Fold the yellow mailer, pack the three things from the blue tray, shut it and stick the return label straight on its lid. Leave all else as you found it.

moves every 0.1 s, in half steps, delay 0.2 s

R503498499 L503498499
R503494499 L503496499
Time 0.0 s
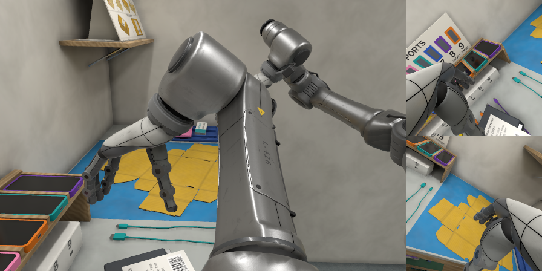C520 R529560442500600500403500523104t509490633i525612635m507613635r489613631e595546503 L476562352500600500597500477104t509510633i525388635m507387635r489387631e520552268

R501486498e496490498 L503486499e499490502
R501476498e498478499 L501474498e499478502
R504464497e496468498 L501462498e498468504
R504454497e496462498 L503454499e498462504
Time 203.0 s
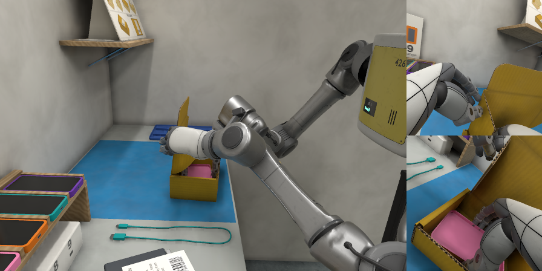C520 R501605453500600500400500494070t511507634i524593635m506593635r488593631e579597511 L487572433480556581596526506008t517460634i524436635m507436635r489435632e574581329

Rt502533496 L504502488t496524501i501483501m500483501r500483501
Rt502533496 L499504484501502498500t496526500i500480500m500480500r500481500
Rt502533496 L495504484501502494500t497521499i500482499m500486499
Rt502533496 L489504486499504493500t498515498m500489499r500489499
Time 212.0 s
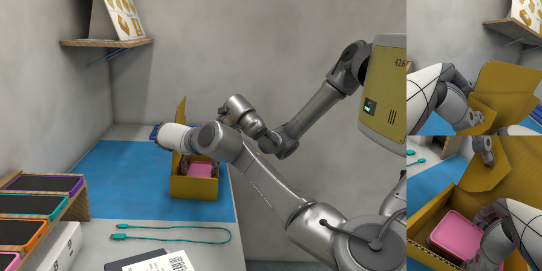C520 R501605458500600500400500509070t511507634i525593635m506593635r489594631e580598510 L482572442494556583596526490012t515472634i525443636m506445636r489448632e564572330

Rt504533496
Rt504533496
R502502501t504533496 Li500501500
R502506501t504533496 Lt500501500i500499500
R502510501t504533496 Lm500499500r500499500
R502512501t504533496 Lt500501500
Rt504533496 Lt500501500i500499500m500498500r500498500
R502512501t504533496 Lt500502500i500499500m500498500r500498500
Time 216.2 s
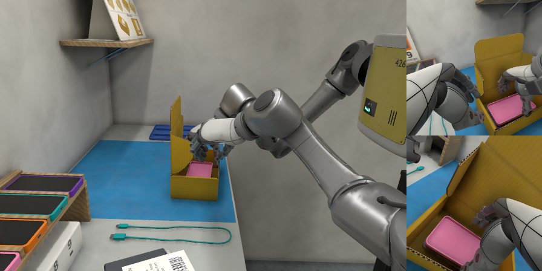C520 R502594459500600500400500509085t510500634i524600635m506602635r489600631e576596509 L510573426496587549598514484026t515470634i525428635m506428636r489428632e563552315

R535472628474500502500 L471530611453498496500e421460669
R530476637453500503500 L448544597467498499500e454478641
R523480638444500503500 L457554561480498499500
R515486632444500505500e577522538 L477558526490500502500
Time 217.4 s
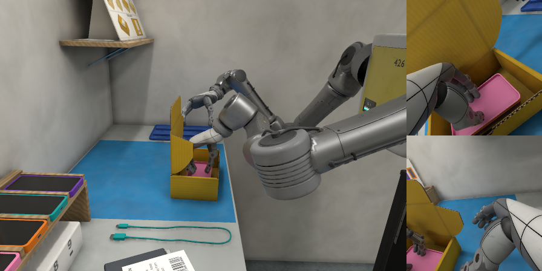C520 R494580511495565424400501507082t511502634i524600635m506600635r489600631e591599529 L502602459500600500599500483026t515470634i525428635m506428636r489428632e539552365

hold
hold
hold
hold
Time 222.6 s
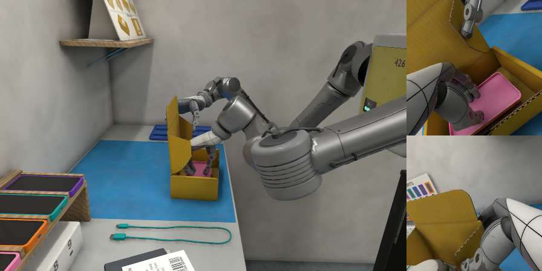C520 R484574479489558419401491507045t512509634i525571635m506570635r489569631e586600516 L501604459500600500599500483024t515469634i525429635m506428635r489428632e539552365

R506494501501502507500t500507500m500496500 Lt499503501
R507494499500500509500t500508500i500493499m500496500r500495500 Li500498501
R506494501500500509500t500509499i500491498m500495499r500495500
R506496501501500507500t500511499i499491498m500495499
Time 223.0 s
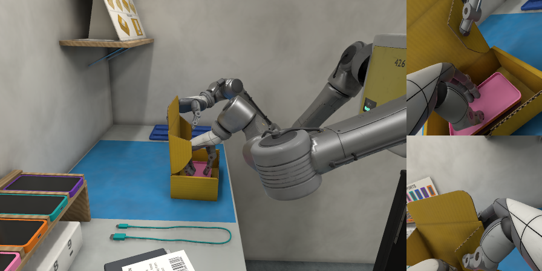C520 R485574479485557419401485508035t513517634i524568635m506568635r489565632e588602516 L501604459500600500599500483024t515469634i525429635m507428635r489428632e539552365

R506494501500500509500t500511498i499491498m500495499r499496500 Li500497501
R506494501500500509500t500511499i499491498m500496500r499496500 Lt499503501m499500500
R506494501501500507500t499511498i499490497m500496500r500496500 Lt499504501
R506494501501500507500t499511498i499489497m500495500r500496500
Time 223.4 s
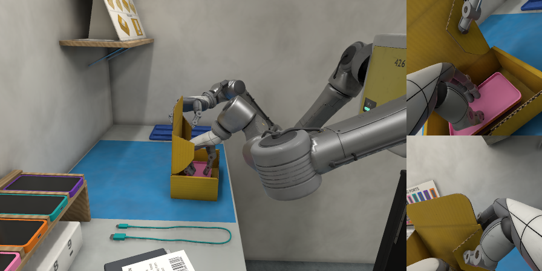C520 R486573479481556419403478507022t514524634i524562635m506562634r489560632e591603515 L501604459500600501599500483024t515469634i525429635m507428635r489428632e539552365

R506494501499500506500t499512497i498488496m500495499r500496500
R504496500t499512497i498489496m500495499 Li501496500
Rt498512497i498489496m500496499r500497500
Rt498511497i499490497m500496499 Lt499505501
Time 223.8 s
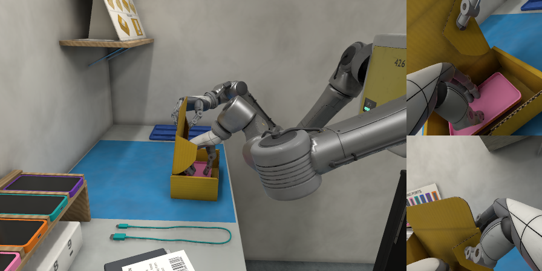C520 R486572480478556420404473507010t515531633i524557634m506557634r488555632e592604515 L501604459500600501599500483024t515469634i525429636m506428635r489428632e539552365

Rt496504499i500494499m500498500 Lt499506501i500497500m500499500r500499500
Rt496501500i500496500m500500501 L502508496t498510501i500494500m500496500r500496500
Rt496500500i499498499m500501501 L504500497t498515500i499490500m500492500r500492500
Rt497498501i499499500m500501501 L513466489499498502500t497519500i499486500m500490500r500490500
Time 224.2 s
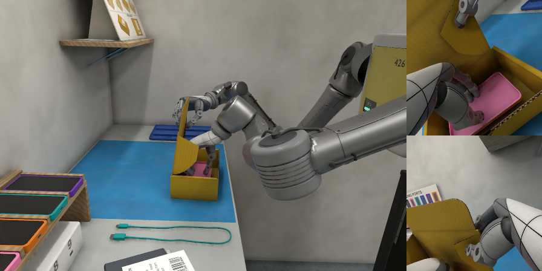C520 R487572480478555420404473508003t516534633i525553635m506553633r488552632e593604515 L501604459500600500599500483026t515470634i525427635m506428635r489428632e539552365

Rt498499501 L527414478t497516499i499491500m500490500e489460478
Rt498499500 L543382468500498504500t498515500m501492501e486446470
Rt499500500i500498499m500501500 L561382462500496504500t500501500i501500500m500498500e489448469
Rt499500500 L564388459500496504500t501493500i501504500m500501500e491450475
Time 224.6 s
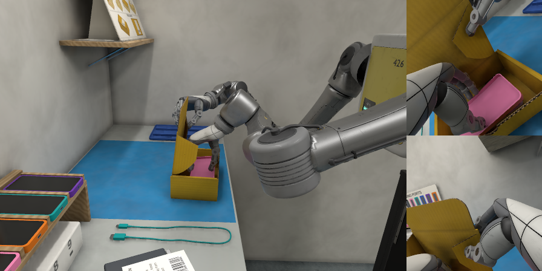C520 R486572480478555419404473508009t515530634i525555636m506554635r488552632e593604515 L503596457500600500599500484053t513485634i524415635m506418635r488417632e538548363

Rt499500500i500499499 L558390462500496504500t501492500m500502500e486426479
R504500497501498503500t499500500 L542378479499494506500t501495500e477366492
R510502498e499500502 L521356502499494506500e478320511
R519504498501498507500e521506499 L507376522497494505500e489342526
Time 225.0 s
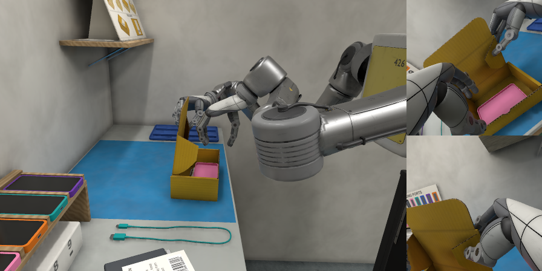C520 R487572480478555419404473507011t515528634i525555636m506555635r488552632e593604515 L515571449495600502599505487052t513484634i525416635m506416635r489416632e535536357

R526506498501500512500e531512496 L499426529498494504500e499396533
R531508496502500514500m500500501 L484470535501496503500e499444536
R534510495501500516500e548518503 L469492542501498503500
R536516496500500518500r500499499e558514519 L454502550501498503500
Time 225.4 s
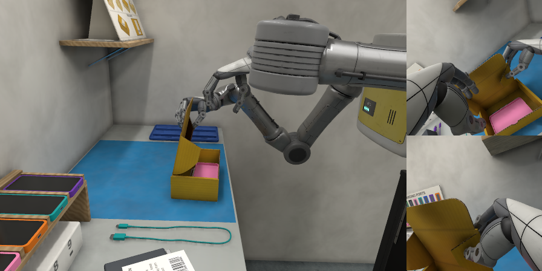C520 R490573480476555420405468506013t515527634i526557636m506555635r488553632e597606515 L517548452490600501599510491049t513482634i525417635m507417635r489416632e533505361

R538520497501500521500e563514522 L441510557501498503500
R536522496501500521500 L452508545
R533524497502500519500 L479504518
R524518497501500512500m500499499r500498499 L498500499503500504500
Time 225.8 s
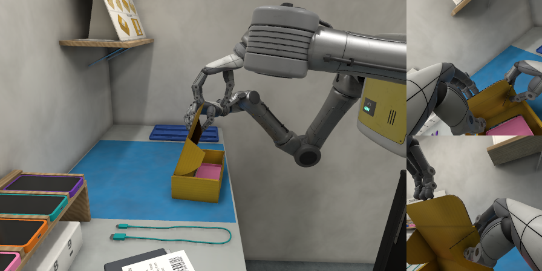C520 R497575479469552420411455506014t515527634i526558636m506556636r488553632e608609518 L507548463489599500599511493048t513482634i525417635m507417635r489416632e532503371

hold
R504504497499498502500
L500500500500500500500
hold
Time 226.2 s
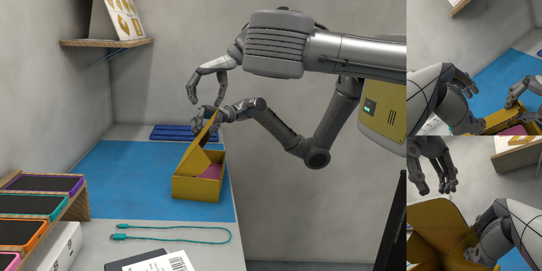C520 R501578479464549421415447506014t515526635i526556636m506557636r488555632e616611518 L504549465488599501599512494049t513482634i525417635m507417635r489416632e532503374

hold
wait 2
L504496497
hold
hold
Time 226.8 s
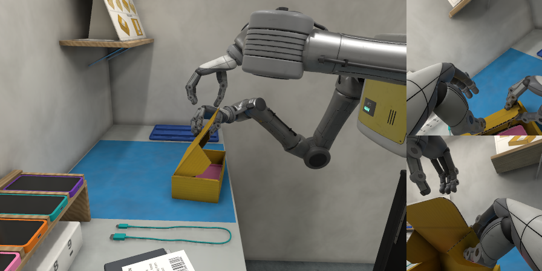C520 R501578479464548420416447505014t515526635i526556636m506557636r488555632e617611518 L504549466488599501599512493049t513482634i525417635m507417635r489416632e532504374

L501500498
L496510500500506500500
L488522501500510500500
L484528501500512500500
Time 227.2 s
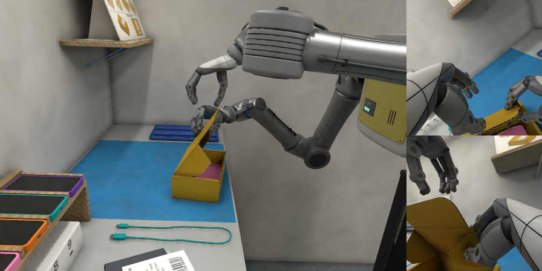C520 R501578479464548420416447505014t515526635i526556636m506557636r488555632e617611518 L504549466488599501599512493049t513482634i525417635m507417635r489416632e532503374

L488528501502512501500
L518530496502508505500
L545534492502504513500
L548538491503500515500
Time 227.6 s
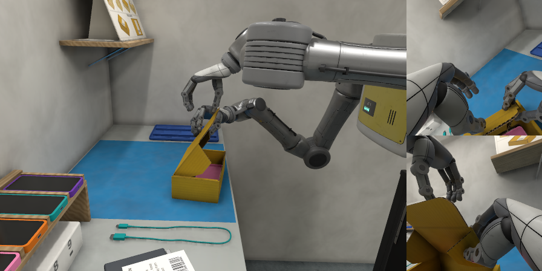C520 R501578479464548420416447505014t515526635i526556636m506556636r488555632e617611518 L501555466488599502598513485049t513482634i525417635m507417635r489416632e531508372

L540542492502500514500e499530502
Rt502514500i500507501m500508500r500510500e496500498 L528544494502500519500e499532506
Rt503516499i500511501m500509500r501510500 L518544496503500524500t499504500e501540507
Rt503517498i500509500 L511534497503500520500e501532507
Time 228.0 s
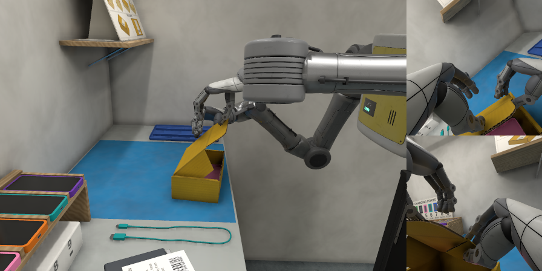C520 R501579479464549420415447505015t514524635i525555635m506556635r488553631e617611518 L510563465476597504596524484045t514479634i525417635m507417635r489416632e531514371

Rt503514497r500506500 L505518498502500510500t499505501e500514504
Lt499505501
Rt501508498 Lt499505501
R502498496 L502498496
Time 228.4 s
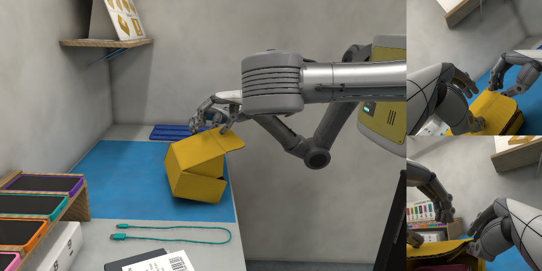C520 R501579479464549420415447505010t516538634i525565635m506565635r489564631e617611518 L511569465466594506592535484047t514480634i525417635m507417635r489416632e531519372

Rt501504499
Rt500502499
R503498499t500500499 L503500499
Rt500498500
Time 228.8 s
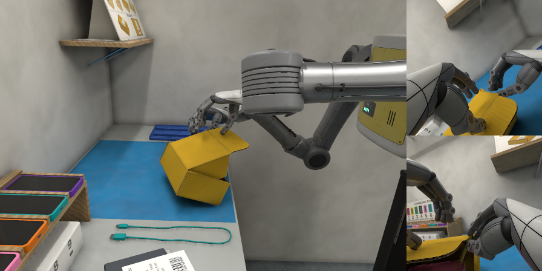C520 R501579479464548420415447505006t517542633i525565635m506565635r488566631e616611518 L511568465466594505592535484050t513483634i525417635m507417635r489416632e531519372

Rt500498500 Lt500501500
Rt499497501 L501500498
R502498496t499497501 L499508497501500507500t500500499
Rt499496501 L496516498504500513500t500499499
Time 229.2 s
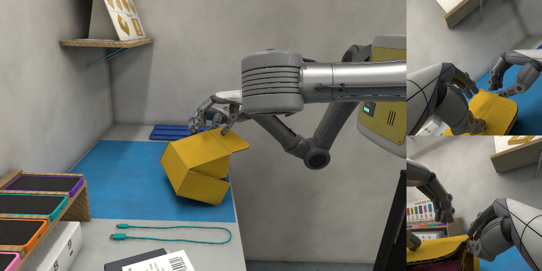C520 R501579479464548420415447506008t517541633i525565635m506565635r488566631e617611518 L511569465466594505593535485051t513484634i525417635m507417635r489416632e531519372

Rt499497501 L498514499503500511500t500499500
R502496496t500498500 Lt500499500
L501502498
hold
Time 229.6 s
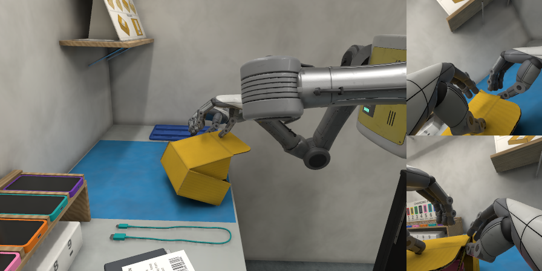C520 R501579479464549420415447505013t516536635i525565635m506565635r488566631e617611518 L510571465460591507590540485049t513482634i525417635m507417635r489416632e531522373

Rt500499500i500502500m500502500r500501500
R500496504t499495500i500505500m500505500r500505500 Lt500500501
R495496513t499492500i500508500m500508500r500507500
R494496524t499492499i500506500m500506500 Lt500501501
R498496530t500497500
